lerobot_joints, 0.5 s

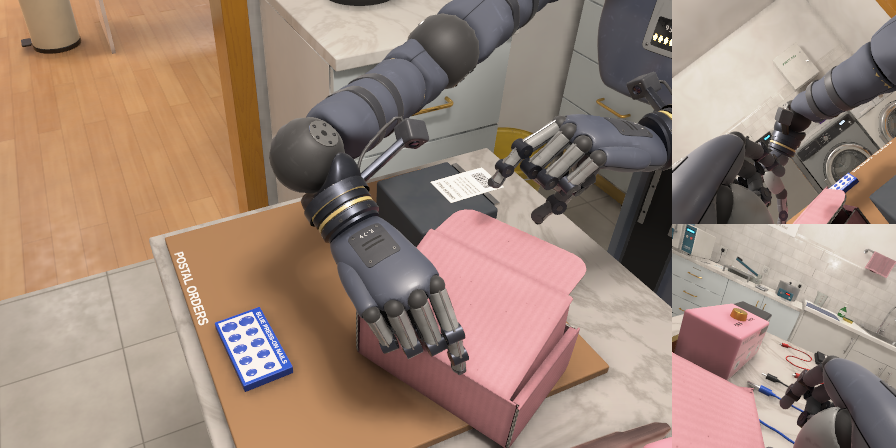R joints 76 0 -38 25 95 -71 -55, 701 36 107, -11 45 -89, 38 84 38, 24, tips 15 21 124, 15 76 125, 6 43 74, -10 40 66, -21 39 59. L joints 51 36 -58 130 7 -58 55, 525 0 170, 59 -37 -72, -61 38 -70, 43, tips 15 -7 125, 15 -87 125, 6 -43 74, -10 -40 66, -21 -39 59. Torso joints 628. Base. Camera 1041 251 574, -54 -56 -63, -71 71 -2
{"right_j1.pos": 75.5, "right_j2.pos": 0.2, "right_j3.pos": -38.3, "right_j4.pos": 25.1, "right_j5.pos": 94.6, "right_j6.pos": -71.3, "right_j7.pos": -55.3, "right_grip.pos": 25, "right_thumb_x.pos": 14.5, "right_thumb_y.pos": 20.9, "right_thumb_z.pos": 123.9, "right_index_x.pos": 15.5, "right_index_y.pos": 76.0, "right_index_z.pos": 125.5, "right_middle_x.pos": 6.2, "right_middle_y.pos": 43.2, "right_middle_z.pos": 74.0, "right_ring_x.pos": -9.8, "right_ring_y.pos": 39.9, "right_ring_z.pos": 66.0, "right_little_x.pos": -21.4, "right_little_y.pos": 38.6, "right_little_z.pos": 59.4, "left_j1.pos": 50.5, "left_j2.pos": 36.0, "left_j3.pos": -58.4, "left_j4.pos": 130.1, "left_j5.pos": 6.8, "left_j6.pos": -57.5, "left_j7.pos": 54.7, "left_grip.pos": 44, "left_thumb_x.pos": 15.0, "left_thumb_y.pos": -7.3, "left_thumb_z.pos": 124.7, "left_index_x.pos": 15.2, "left_index_y.pos": -86.6, "left_index_z.pos": 125.4, "left_middle_x.pos": 6.0, "left_middle_y.pos": -43.0, "left_middle_z.pos": 74.3, "left_ring_x.pos": -9.7, "left_ring_y.pos": -40.0, "left_ring_z.pos": 66.1, "left_little_x.pos": -21.0, "left_little_y.pos": -38.9, "left_little_z.pos": 59.3, "t1.pos": 628.1, "forward.pos": 0.0, "left.pos": 0.0, "turn_left.pos": 0.0}

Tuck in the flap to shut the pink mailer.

{"right_j1.pos": 74.8, "right_j2.pos": 0.2, "right_j3.pos": -38.3, "right_j4.pos": 24.7, "right_j5.pos": 94.6, "right_j6.pos": -71.1, "right_j7.pos": -55.9, "right_grip.pos": 45, "right_thumb_x.pos": 15.9, "right_thumb_y.pos": 2.1, "right_thumb_z.pos": 125.0, "right_index_x.pos": 14.9, "right_index_y.pos": 75.8, "right_index_z.pos": 125.4, "right_middle_x.pos": 6.2, "right_middle_y.pos": 43.4, "right_middle_z.pos": 73.8, "right_ring_x.pos": -9.7, "right_ring_y.pos": 40.2, "right_ring_z.pos": 66.4, "right_little_x.pos": -21.2, "right_little_y.pos": 38.9, "right_little_z.pos": 58.8, "left_j1.pos": 51.0, "left_j2.pos": 39.3, "left_j3.pos": -58.7, "left_j4.pos": 126.3, "left_j5.pos": 11.6, "left_j6.pos": -48.0, "left_j7.pos": 52.4, "left_grip.pos": 44, "left_thumb_x.pos": 15.0, "left_thumb_y.pos": -7.2, "left_thumb_z.pos": 124.7, "left_index_x.pos": 15.2, "left_index_y.pos": -86.7, "left_index_z.pos": 125.3, "left_middle_x.pos": 6.0, "left_middle_y.pos": -43.1, "left_middle_z.pos": 74.0, "left_ring_x.pos": -9.7, "left_ring_y.pos": -40.1, "left_ring_z.pos": 65.6, "left_little_x.pos": -21.3, "left_little_y.pos": -38.9, "left_little_z.pos": 59.1, "t1.pos": 627.6, "forward.pos": 0.0, "left.pos": 0.0, "turn_left.pos": 0.0}
